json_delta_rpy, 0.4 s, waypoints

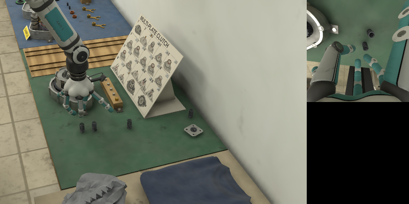R 481 115 886, 0 0 -100, -70 -71 0, 30, tips 0 -23 146, 113 -37 129, 14 19 147, -14 19 147, -112 -36 130. Base. Camera 200 -1163 1859, 34 74 -58, 92 -38 6

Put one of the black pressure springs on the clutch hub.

{"arm": {"position": {"x": -1.9, "y": -25.1, "z": -6.4}, "rotation": {"roll": -0.4, "pitch": -0.1, "yaw": -0.1}, "thumb": {"thumb_x": 0.0, "thumb_y": 0.4, "thumb_z": -0.2}, "index": {"index_x": -0.1, "index_y": -0.6, "index_z": 0.3}, "middle": {"middle_x": 0.5, "middle_y": 0.0, "middle_z": -0.5}, "ring": {"ring_x": -0.3, "ring_y": 1.0, "ring_z": -0.4}, "little": {"little_x": -0.8, "little_y": -0.6, "little_z": -1.2}}, "base": {"forward": 0.0, "left": 0.3, "turn_left": 0.0}}
